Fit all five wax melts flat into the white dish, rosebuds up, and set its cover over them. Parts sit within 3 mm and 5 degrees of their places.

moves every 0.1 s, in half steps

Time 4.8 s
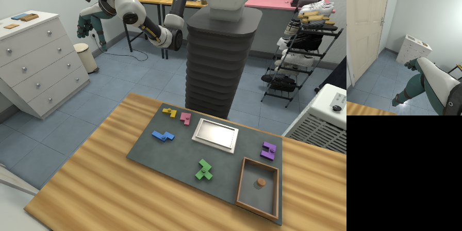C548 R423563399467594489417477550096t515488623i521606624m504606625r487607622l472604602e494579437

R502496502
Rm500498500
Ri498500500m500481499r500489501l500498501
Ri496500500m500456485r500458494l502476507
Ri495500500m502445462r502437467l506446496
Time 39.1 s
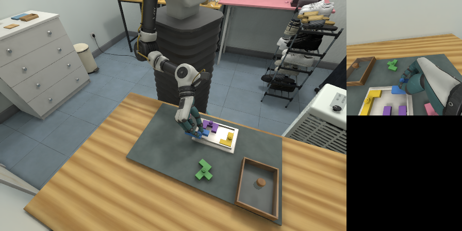C548 R522624336551574456434501425004t516532625i516558626m506544567r490541560l479540554e464594441

R608514491
R581510495500496500500t502507498i501493498
R553504497t501506498i500494498m500500501
R524500499500498500500
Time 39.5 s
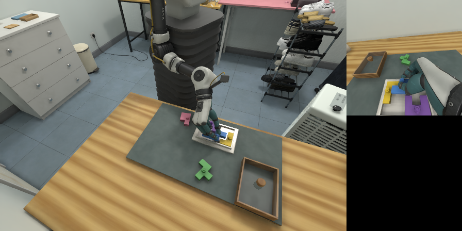C548 R536626335552574458436501424003t516532624i516557626m506544567r490541560l479540554e482597441

R508498500
Ri501495498
hold
hold
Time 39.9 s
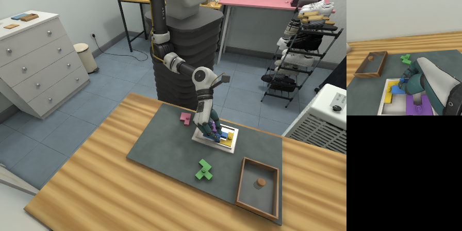C548 R537626335552574458436502423003t516532624i516558626m506544568r490541560l479540554e483597441

hold
hold
hold
R501496504
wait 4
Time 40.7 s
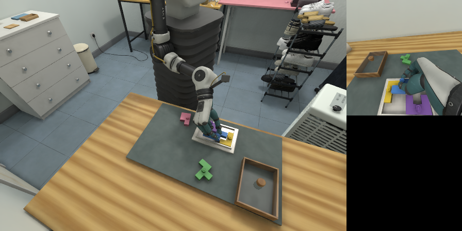C548 R537626335552574458436502423003t516532624i516558626m506544568r490541560l479540554e483597441

R500498500500496498500
R500500500500494498500
R500500500
R500502500
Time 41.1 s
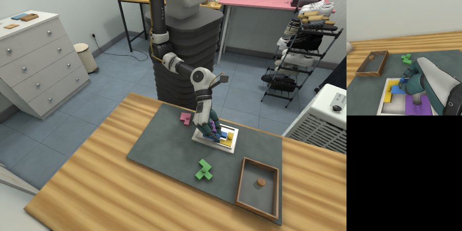C548 R537626335554573459438502422003t516532624i516558626m506544568r490541560l479540554e482597441

R502504500
R502508502
R502508502
R500510500500498500500
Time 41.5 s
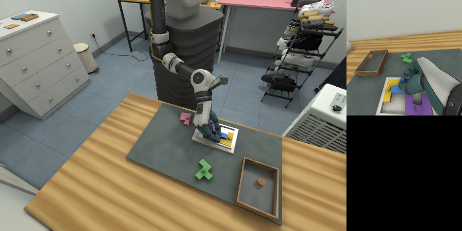C548 R537628335554573459438502422003t516532624i516558626m506544568r490541560l479540554e482597441

R502510498
R502508498
R502504500
hold
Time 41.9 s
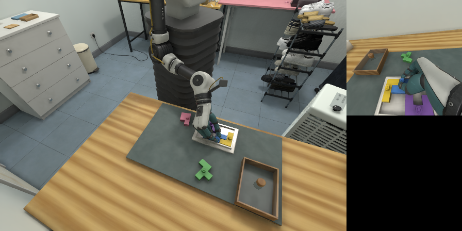C548 R537630334554573460439502421003t516532624i516558626m506544568r490541560l479540554e482596441

hold
R500498502
hold
hold
Rt500503499i500497499
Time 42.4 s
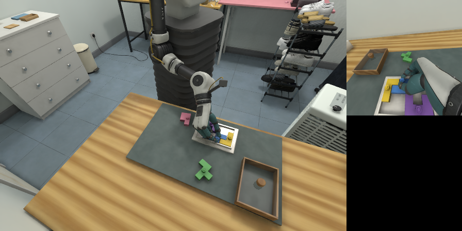C548 R537630335554573460439502421003t516532624i516558626m506544568r490541560l479540554e482596441

Rt499500500i500500501
Rt500498500i500502500
Rt500496500i500504500
Rt500493500i499509499m500500502r500500502l500500501
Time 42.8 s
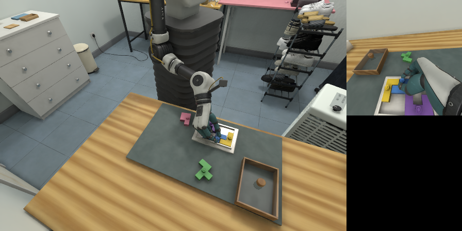C548 R537630335554573460439502421007t516530624i516559626m506544568r490541560l479540554e482596441

Rt500495500i499508499m500499503l500500502
Rt500499500i500505499m500499504r500501503l500500503
Ri500501500m500499503r500500502
Rm500500502r500500502
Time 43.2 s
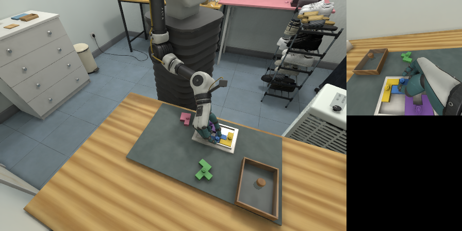C548 R537630335554573460439502421013t516526624i516567625m506543572r490541563l479540557e482596441

Rm500501502r500500502l500500502
R502490500
R500480500r500500502
R496468493498508498500r500499501l500499501
R489464480498520498500t499500500
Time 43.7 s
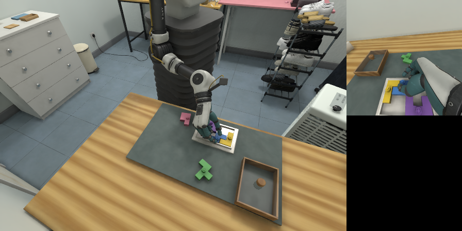C548 R537628334554573459438502421013t516527624i515567626m507544574r490541565l478540559e482596440

R481466461496536499500
R471480443496552499500
R464494430493562497500
R462504422493568497500
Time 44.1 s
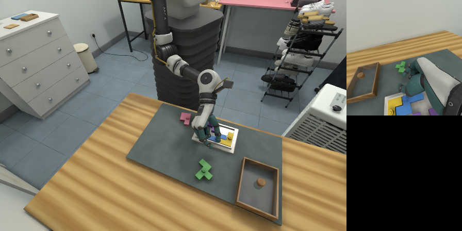C548 R532623325543572445420501440013t515527624i515567626m507544574r490540566l478539559e488595432

R462508422492568500500
R466508428494564499500
R471506443494554499500
R479502462496538501500
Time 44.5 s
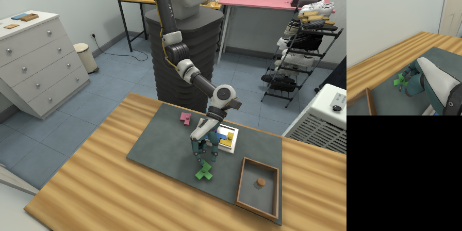C548 R524625310516568429402500479013t515527624i515567626m507544574r490540566l478539559e501588416

R487500480498522500500
hold
hold
hold
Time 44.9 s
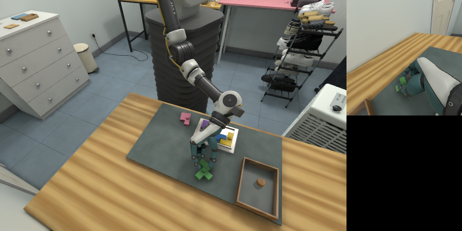C548 R521626306506567426400500492013t515527624i515567626m507544574r490540566l478539559e505585411

R500498502
hold
hold
R500508502498500500500
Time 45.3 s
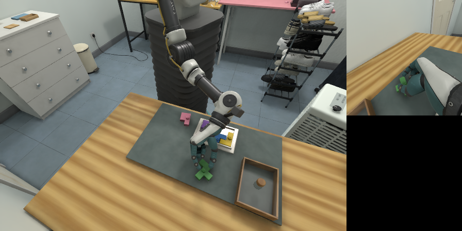C548 R521626305506567426400500492013t515527624i515567626m507544574r490540566l478539559e505585411

R500520502
R500528502
R500522502
R500514502
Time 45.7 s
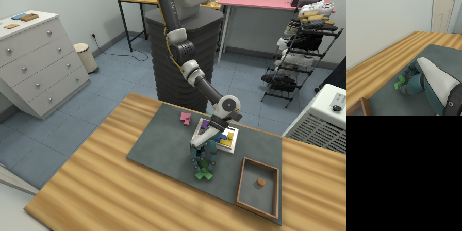C548 R521631305506567426400500492013t515527624i515567626m507544574r490540566l478539559e506584411

R501506504
hold
hold
R498498502t500505500i500495500
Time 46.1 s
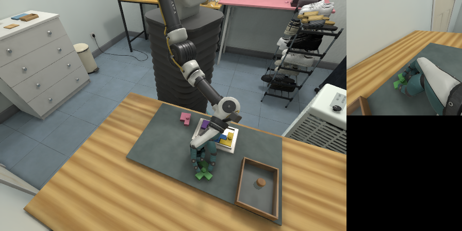C548 R521632305506567426400500492013t515527624i515567626m507544574r490540566l478539559e507584411

hold
Ri500494500
Rt500504500i500494500
Rt500504500i500494500
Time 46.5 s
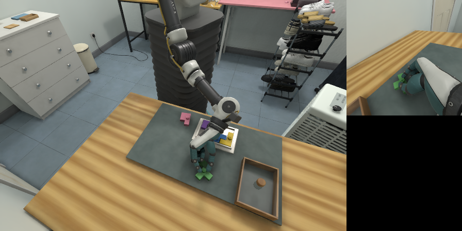C548 R521632305506567426400500492005t515532624i515560626m507544574r490540566l478539559e506584411

Rt500504500i501494500
Rt501503499i501495498
Rt501507498i502491497m500500498r500500498l501500498
R500496502i501493497m500500497r500500497
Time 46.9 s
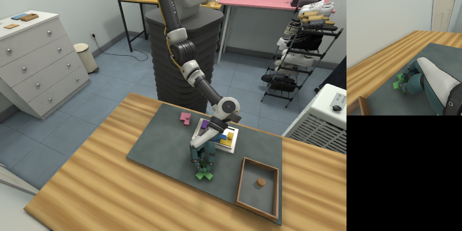C548 R521632305506567426400500492004t515532625i516558626m507544573r490540565l479539558e506584411

R500490502t500505498i500496498m500500497l501500497
R500484502m500500497r500500497
R500472502m500500497l500500498
R500462502m500500497l500501498
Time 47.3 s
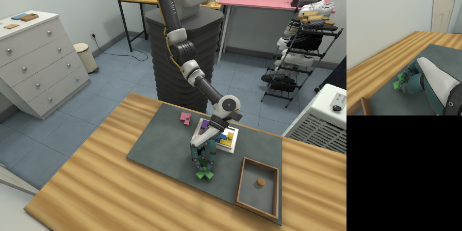C548 R521629305506567426400500492004t515533624i516559625m507544569r491540561l479539556e506584411

R499462504t501504499r499501499
R501468504
hold
R500490502
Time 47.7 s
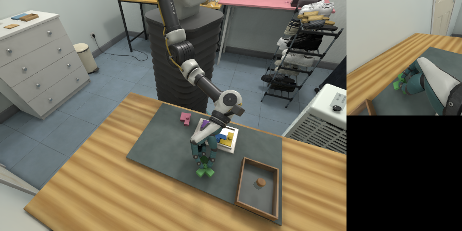C548 R521625306506567426400500492004t515532624i516559625m507544568r490541561l479540555e505585412

hold
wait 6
R500490508500492500500
R500486516500480500500
R500482529500462500500
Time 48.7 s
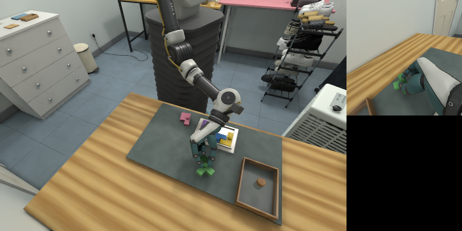C548 R521624306510567426401500487004t515532624i516559625m507544568r490541561l479540555e502587414

R500480539500446500500
R502478547500432500500t501506499i501495499r500500499
R502476549500424500500i501494499m500500499r500501499l500500499
R504482548500422500500t501508498i501493498m500500498r500501498
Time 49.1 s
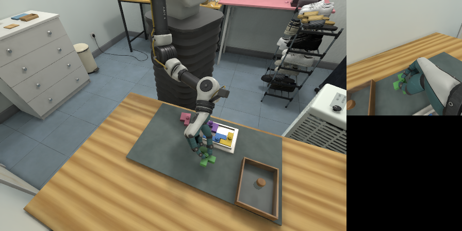C548 R523621315538567437414500449004t515533624i516559626m507544568r490541560l479540554e483593426

R506488548500422500500t501506498i501494498l500500499
R508494547500422500500t501507498i501493498m500500498r500501498l500501499
R510494547500422500500t501509498i501492498m500500498r500501498l500501498
R510496545500424500500t501510497i501491497m500500498r500501498
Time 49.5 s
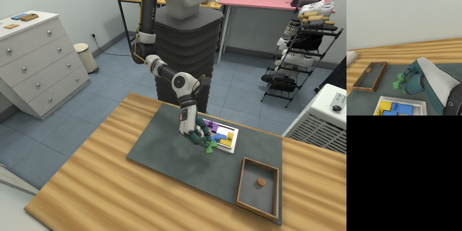C548 R525620325564567464451500413003t515533624i516558626m507544565r490542558l478541553e460591430

R509496543502428502500m500501498
R509498539502432502500
R510498535502438502500r500500499
R509498531500444500500m500500499l500500499
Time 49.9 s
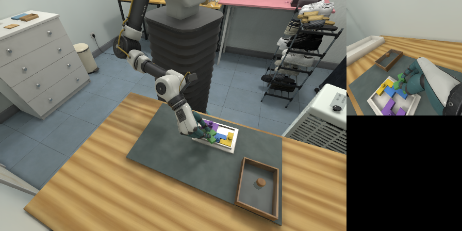C548 R527620334573568496494501400004t515533624i516558625m507545563r490543557l478541552e445582425

R510498528500446502500
R508500525500450502500
R509500525502452502500
R507510523502456502500
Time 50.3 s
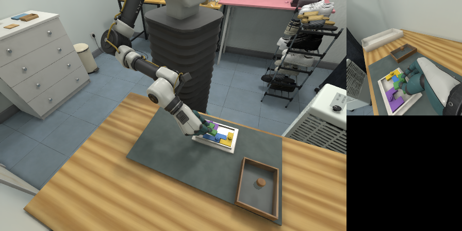C548 R528620339571568518524501403004t515533624i516558625m507545563r490543556l478541551e438573416

R509520521500460502500
R507526515500474500500
R506526507500486500500
R503518503t501508498i501493498
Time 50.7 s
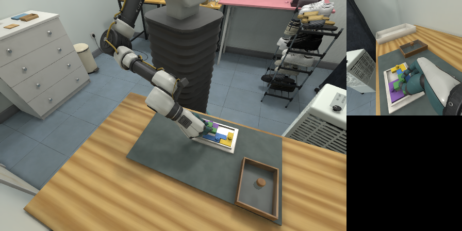C548 R529625343565568534545501411004t515533624i516558625m507545563r490543556l478541551e440573412

Rt501505499i501496499m500500501l501500501
R500498502t501504499m500499502r500500502l501500502
Rm500499503r500499503l501499503
Ri500496499m500499503
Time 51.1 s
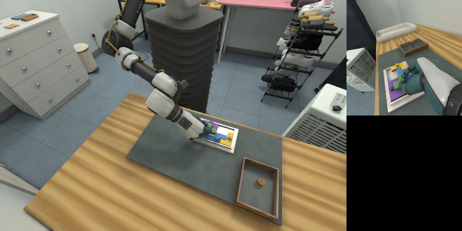C548 R529626344564568534546501411004t515533624i516559626m507544565r490542558l478541553e441573412

Rr500499502
hold
R502498500
hold
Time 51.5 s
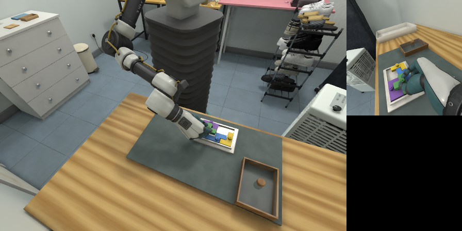C548 R529626343564568534546501411004t515533624i516559626m507544566r490541560l478540554e441573412

hold
hold
R502498502500502500500
R505498503498504498500
R505500503496506499500
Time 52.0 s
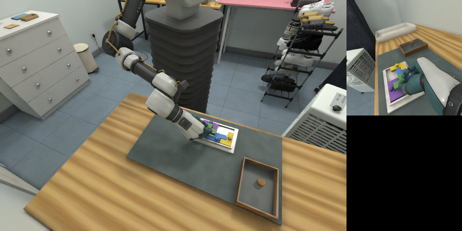C548 R529626343565568534545501411004t515533624i516559626m507544566r490541560l478540554e441574413

hold
R500502502
R500506502
R502510502
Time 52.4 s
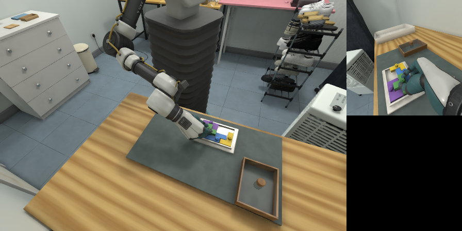C548 R529627343566569531543499410004t515532624i516558626m507544566r490541560l478540554e441575414

R502496502t501505499m500500501l500500501
Rt501506498i501495498
R502490502
Rl501500499
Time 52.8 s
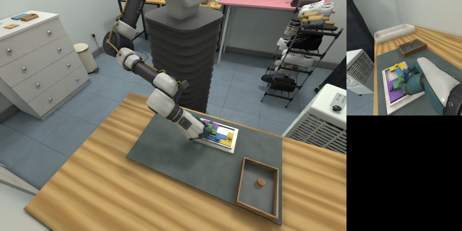C548 R530627343566569531543499410003t515533624i516558625m507544567r490541560l478540555e441575414

Rt501505499m500500499r500500499
hold
Rt501504499i500496499
R502494502m499500500
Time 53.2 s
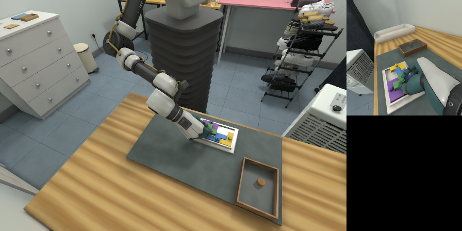C548 R530627343566569531543500410003t515533624i516558625m507544567r490541559l479540554e441575414

R502490502r500500501l500500501
R502490502m500500501
R500492502
R500494502
